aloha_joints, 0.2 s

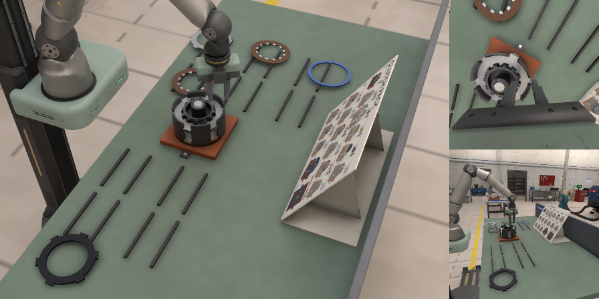R joints -15 22 -12 108 6 51 58, 516 35 130, 0 0 -100, 85 52 0, 33. Torso joints 520. Base. Camera 1011 -1057 1178, -28 63 -73, 92 39 -1
[-0.253, 0.379, -0.217, 1.880, 0.098, 0.889, 1.010, 0.30, 0.520, 0.000, 0.000, 0.000]

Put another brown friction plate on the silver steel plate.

[-0.279, 0.314, -0.198, 1.951, 0.074, 0.880, 0.976, 0.32, 0.520, 0.000, 0.000, 0.000]
